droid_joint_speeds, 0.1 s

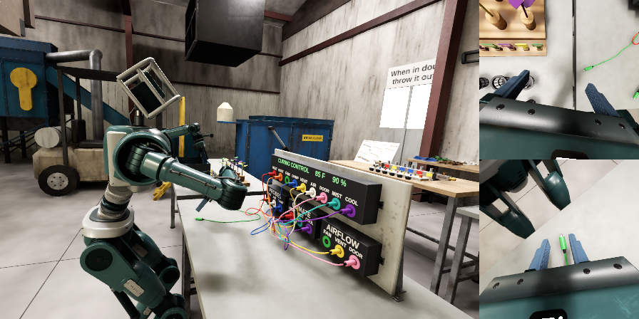R joints 71 30 -85 110 107 -81 -76, 284 -19 69, -51 28 -81, 47 88 1, 38. L joints -29 89 47 121 92 -85 16, 396 386 223, 36 -9 -93, -25 -97 0, 110. Torso joints 336. Base. Camera 77 -1038 469, 35 92 -16, 94 -35 5

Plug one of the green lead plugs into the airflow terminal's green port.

[0.00, 0.00, 0.00, 0.03, -0.01, 0.01, 0.03, 0.66, 0.00, -0.01, 0.00, 0.00, 0.00, -0.01, 0.00, 0.00, 0.000, 0.000, 0.000, 0.00]
